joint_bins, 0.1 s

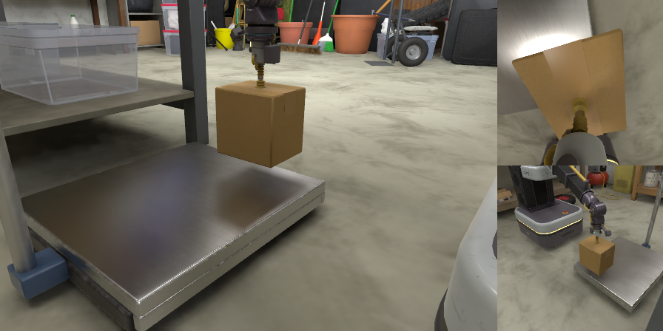R joints 12 70 143 143 0 -70 -12, 753 -154 288, 0 0 -100, 0 -100 0, 0. Torso joints 246. Camera 246 494 437, 59 -71 -38, -77 -64 0

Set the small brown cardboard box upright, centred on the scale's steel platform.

122 129 130 130 128 127 134 0 128
